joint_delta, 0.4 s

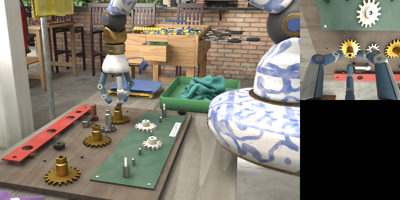R joints 5 44 -13 97 13 41 -86, 533 -131 92, -1 -1 -100, 48 88 -1, 40, tips 0 -28 146, 24 14 146, -25 14 147. Torso joints 568. Base. Camera 170 784 397, 26 -92 -30, -96 -27 0

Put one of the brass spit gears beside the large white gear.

R508520510503506472494501t500499500i500500500m500500499
